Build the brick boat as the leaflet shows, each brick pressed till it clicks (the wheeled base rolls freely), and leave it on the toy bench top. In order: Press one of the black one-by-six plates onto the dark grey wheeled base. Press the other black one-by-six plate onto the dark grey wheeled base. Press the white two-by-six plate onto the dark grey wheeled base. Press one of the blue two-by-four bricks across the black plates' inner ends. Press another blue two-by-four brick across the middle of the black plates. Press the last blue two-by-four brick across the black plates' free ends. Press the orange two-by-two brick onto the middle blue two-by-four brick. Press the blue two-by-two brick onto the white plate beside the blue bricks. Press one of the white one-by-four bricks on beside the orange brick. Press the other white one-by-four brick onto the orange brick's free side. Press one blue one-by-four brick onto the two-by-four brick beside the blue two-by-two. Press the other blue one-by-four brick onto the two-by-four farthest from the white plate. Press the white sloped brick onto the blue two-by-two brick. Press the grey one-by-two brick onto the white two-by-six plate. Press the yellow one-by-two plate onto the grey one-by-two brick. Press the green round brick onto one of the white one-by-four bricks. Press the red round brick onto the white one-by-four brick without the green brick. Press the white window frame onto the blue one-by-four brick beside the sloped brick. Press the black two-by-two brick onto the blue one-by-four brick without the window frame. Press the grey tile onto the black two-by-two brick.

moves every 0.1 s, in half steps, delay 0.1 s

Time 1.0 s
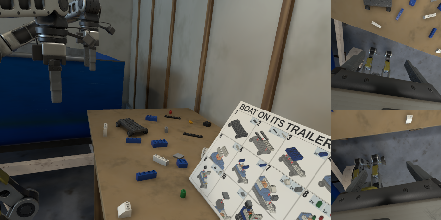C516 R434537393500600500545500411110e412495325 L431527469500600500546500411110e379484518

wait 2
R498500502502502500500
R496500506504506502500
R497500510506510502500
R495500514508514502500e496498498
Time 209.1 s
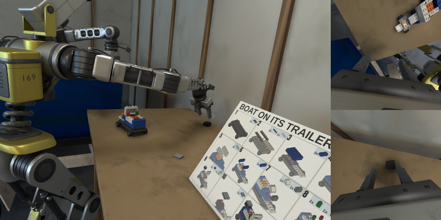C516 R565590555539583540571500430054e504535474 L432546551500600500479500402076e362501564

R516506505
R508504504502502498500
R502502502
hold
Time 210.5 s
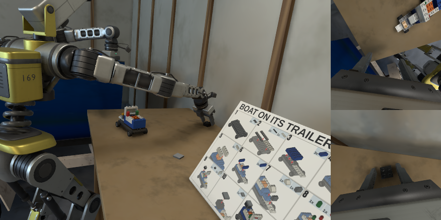C516 R568600557542582539569500427054e501539479 L432546551500600500479500402076e362501564

hold
R500500500500500500460
R500500500500500500460
R500500500500500500463
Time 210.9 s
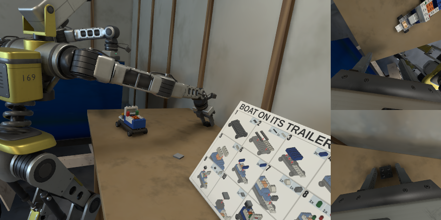C516 R568600556542582539569500427037e501540479 L432546551500600500479500402076e362501564

hold
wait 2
R484482493500486500500 L511514481500494496460
R461462484500472500500 L522528463498490492460
R440456469500460502500e538472400 L525538454497488490460
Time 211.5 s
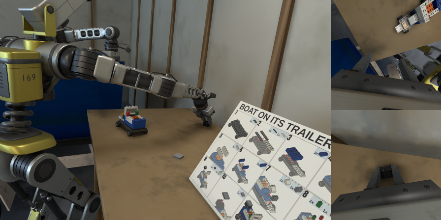C516 R565598555540582542574499432030e505538471 L434548548502600500482500402052e364503564

R422458462500450502500e530470390 L526544456499486488462
R405460453500444500500 L529552454499486488500
R393460444500440500500 L533560448499484486500
R386462436500442502500 L535570444499482486500
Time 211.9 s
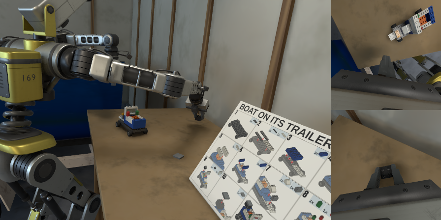C516 R550589548525581553591499459030e509533453 L439556540509600499491500400000e366507564

R384464433500444502500 L535578440499482486500
R384468433500446502500 L533578444499484486500e531534488
R386472430498450502500 L527574454501486488500e529528486
R386474426498454502500 L520560469501490490500
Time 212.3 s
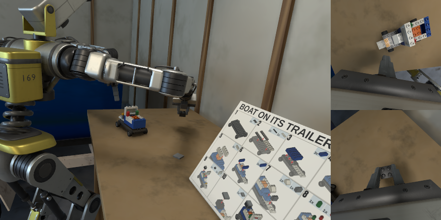C516 R525582534501581558600499499030e508527432 L447573527520598501504500400000e373514562

R385478424500454502500 L511542483500494494500
R385480424500456500500 L506526492
R387484422500458500500 L502514498
R393490424500462502500 L500506500
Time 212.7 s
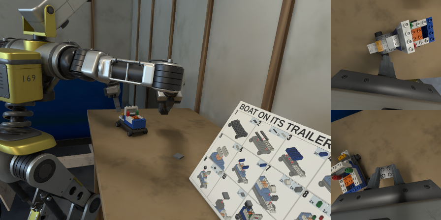C516 R500577518482582555595499532030e503521417 L450583522524597502510500400000e377519560

R406496429498466502500
R427502444498472500500
R450506463500482502500
R471508480500490502500 L500500500
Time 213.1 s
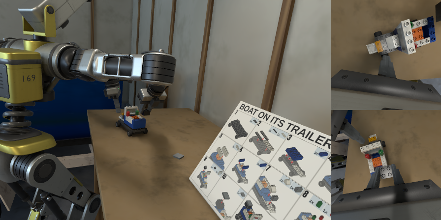C516 R479575502468582548583500556030e496514405 L450584522524597502510500400000e377520560

R487508491
R496506496
hold
hold
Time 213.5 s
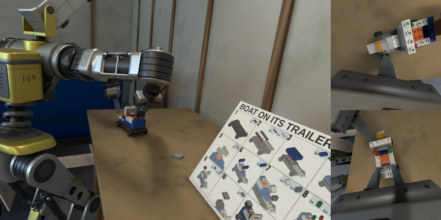C516 R476577500466581547581500558030e496514405 L450584522524597502510500400000e377520560

hold
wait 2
R500506498 L500508500500498498500
R502512498500498498500 L502518498
R502512498 L502530500
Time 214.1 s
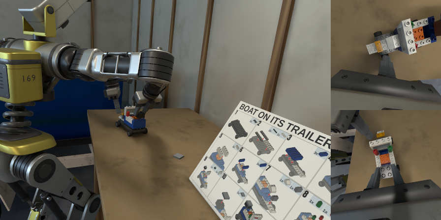C516 R476578500466581547581500558030e496514405 L450585522525597502510500401000e377520560

R500510500 L500536500
R500506500 L500534500
R500504500 L500528500
L500520498
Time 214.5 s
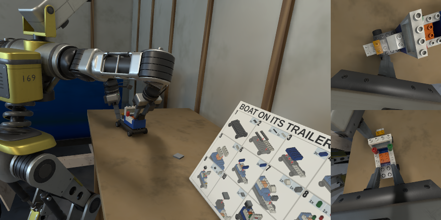C516 R477580500467582547581499559030e496514405 L450593522525597502510500401000e377524560

L500512498
L500506500502500500500
hold
hold
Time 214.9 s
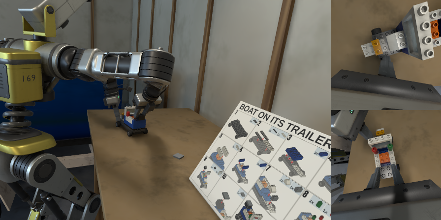C516 R476580500467582547581499559030e496514405 L450595522525597503510500401000e377526559

hold
hold
L500504500
L500506500
hold
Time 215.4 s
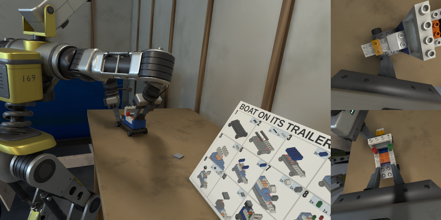C516 R476580500467582547581499559030e496514405 L450595522525597503510500401000e378526559

hold
hold
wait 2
R502500500500502500500
hold
